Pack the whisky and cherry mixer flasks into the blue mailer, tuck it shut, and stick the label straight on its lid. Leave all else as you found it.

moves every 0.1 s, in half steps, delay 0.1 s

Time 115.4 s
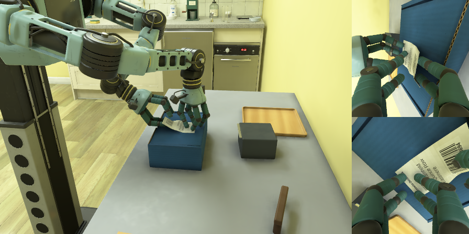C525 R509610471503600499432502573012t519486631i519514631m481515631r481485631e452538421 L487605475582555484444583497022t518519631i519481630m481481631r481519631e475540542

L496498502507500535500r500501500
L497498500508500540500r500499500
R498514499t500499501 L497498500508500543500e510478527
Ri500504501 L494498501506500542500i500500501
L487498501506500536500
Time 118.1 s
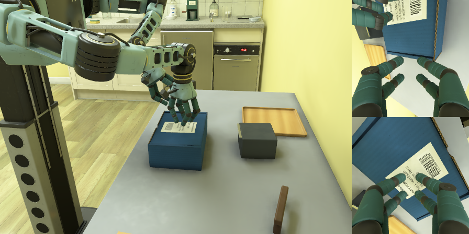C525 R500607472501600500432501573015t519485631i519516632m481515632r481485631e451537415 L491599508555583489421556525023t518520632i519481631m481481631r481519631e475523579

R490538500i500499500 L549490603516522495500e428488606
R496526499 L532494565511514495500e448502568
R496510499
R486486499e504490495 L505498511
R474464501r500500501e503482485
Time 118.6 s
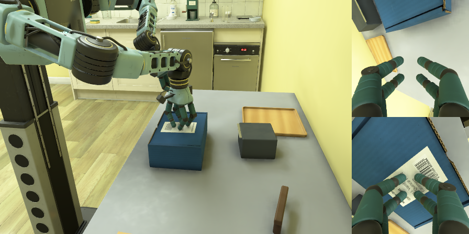C525 R498611473501600500432501573014t518485631i519515631m481514631r481486630e450540415 L498598524556582489427556539023t518520632i519481631m481481631r481519631e462519599

R462472504e498486479
R452496507
R459524505 L496498499
R476536502
R490528500
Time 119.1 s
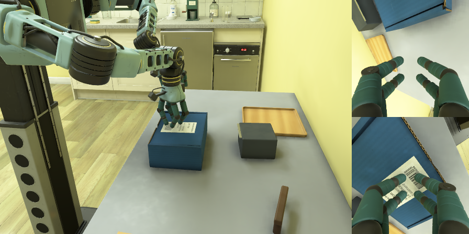C525 R492609474501600500432501573014t518485631i519515631m481514631r481485631e449538412 L499598525557582490427556539023t518520632i519481631m481481631r481519631e462519599

hold
hold
hold
R497476500t500486500i500514499m500514500r500485500 Lt501511499i500488500m500488500r500512500
R501438498t500476500i500524499m500525500r500474500 Lt501514499i500485500m500485500r500515500
R517394490500496503500i500520499m500521499r500474499 Lt500512500
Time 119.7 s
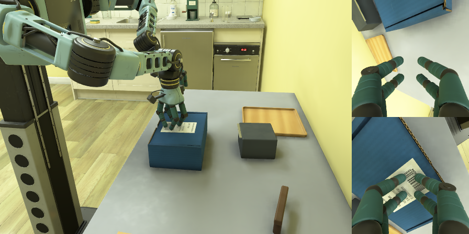C525 R491611474501600500432501573014t518485631i519515631m481515631r481486631e449539412 L499598525557582490427556539023t518520632i519480631m481480631r481519631e462519599

R530366482500490500500t500491500i500510500m500510500r500489500 Lt500506500r500507500
R542356476500486500500t501500500i500502500r500499500
R550356472500484500500t500503500m500499500e516428499
R550372472499486502500r500503500
R544394478499486502500m500499500
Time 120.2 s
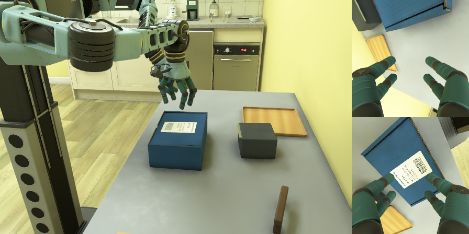C525 R496589471501600500428500570055t519464631i519535631m481535631r481464631e451529410 L499598525557582490427556539051t519534631i519466631m481466631r481534631e462519599

R527430487
R512462494
hold
hold
hold
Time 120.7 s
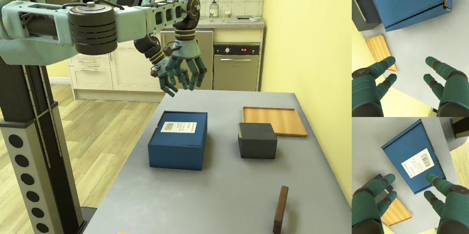C525 R503572468500600500424500565053t518466631i519535631m481534631r481466631e453522411 L499598525557582490427556539052t519534631i519466631m481466631r481534631e462519599

hold
hold
R497500498
R498500496 L496498499
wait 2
R497500498
hold
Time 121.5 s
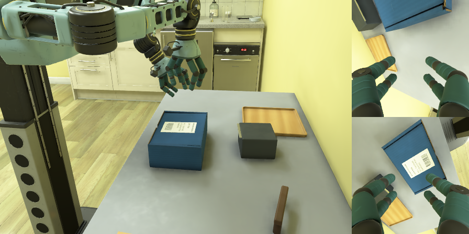C525 R504572468500600500424500565053t518466631i519535631m481534631r481466631e453522411 L499598525557582490427556539052t519534631i519466631m481466631r481534631e462519599

hold
hold
hold
hold
hold
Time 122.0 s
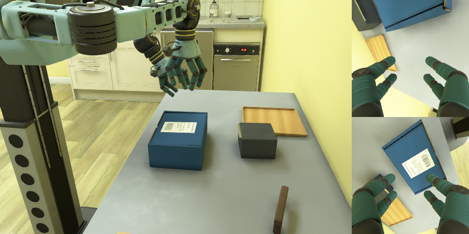C525 R503573468500600500424500565053t518466631i519535631m481534631r481466631e452522411 L499598525557582490427556539052t519534631i519466631m481466631r481534631e462519599

done
